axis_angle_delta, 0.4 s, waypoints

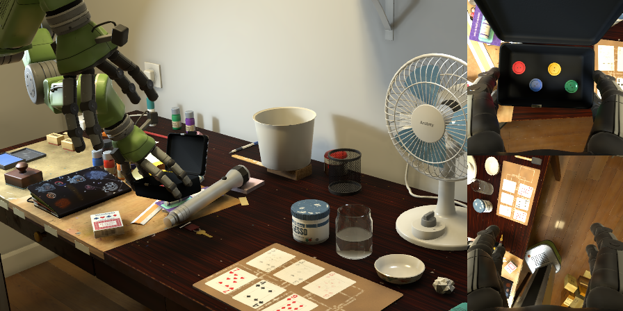R 428 -518 417, 29 9 -95, -43 -87 -22, 126, tips 18 -74 147, 18 74 147, -18 74 147, -18 -74 147. L 418 -111 142, 41 22 -88, 70 -70 15, 126, tips 18 74 145, 18 -72 147, -18 -74 145, -18 76 144. Camera 657 -1583 731, -5 94 -34, 100 3 -6

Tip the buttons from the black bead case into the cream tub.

right position: 0.0 0.0 0.0; rotation: -0.94 0.08 -0.33 0.1
left position: 6.0 5.7 5.3; rotation: -0.57 -0.19 0.80 14.7; gripper: 11.5; thumb: 0.0 -1.4 0.4; index: 0.0 2.7 0.5; middle: 0.0 2.1 0.6; ring: 0.0 -2.4 0.7
